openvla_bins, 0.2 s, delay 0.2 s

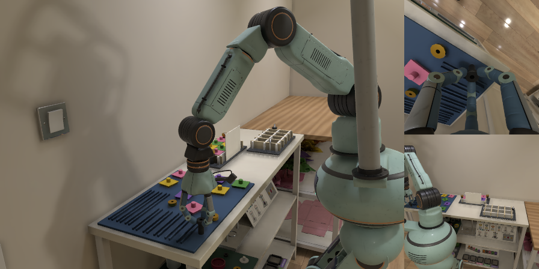R -4 234 932, 4 96 28, -44 27 -86, 22, tips 0 -18 146, 17 10 146, -16 9 146. Base. Camera 537, -4 -96 -28

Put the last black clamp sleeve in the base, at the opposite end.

128 126 127 128 128 128 11 128 128 128 128 128 128 128 128 128 128 128 128
